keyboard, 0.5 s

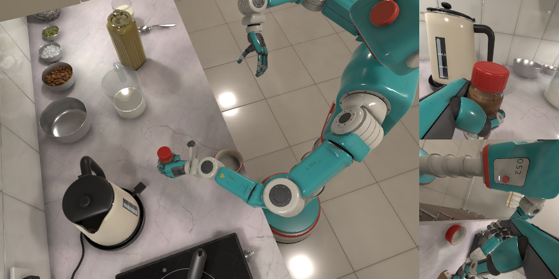R 104 655 556, -46 76 -45, 78 11 -61, 55, tips 10 -2 82, 14 64 83, 3 63 83, -8 64 80, -19 64 70. L -139 808 351, -48 50 72, 83 1 55, 18, tips 11 -15 80, 13 -41 80, 3 -44 81, -8 -49 80, -19 -52 72. Camera 1807, -1 89 45, 100 1 0

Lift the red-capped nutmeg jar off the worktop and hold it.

R> d1 k20 e33 l19 L> d24 r32 w23 k3 e2 j4 x15 index 0 -1 1 ring 0 1 -1 little 1 2 0
